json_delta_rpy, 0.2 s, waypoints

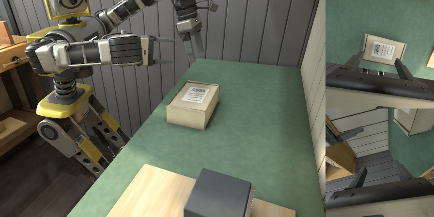R 414 61 183, 94 33 -11, -10 -4 -99, 76. L 526 -61 217, 25 -5 -97, -21 -98 0, 90. Base. Camera 581 -878 492, -19 83 -52, 98 20 -4

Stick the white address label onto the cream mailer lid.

{"done": true}
